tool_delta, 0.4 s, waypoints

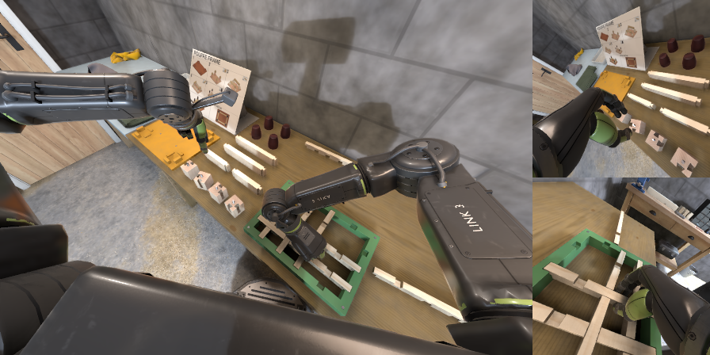R 141 569 170, 15 98 11, 73 -4 -68, 16, tips 13 32 125, 22 62 126, 3 63 127, -10 40 67, -21 39 59. L -179 347 384, 0 100 0, 33 0 -95, 28, tips 15 -25 125, 23 -68 126, 6 -68 126, -10 -40 66, -22 -39 60. Base. Camera 601, 0 80 60, 100 0 0

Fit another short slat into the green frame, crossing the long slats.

R501501495500500500525t501487500i501510500m501511499r499500500l500500500 L500500500500500500501t500500500i500500500m500500500r500500500l500499500 B500500500
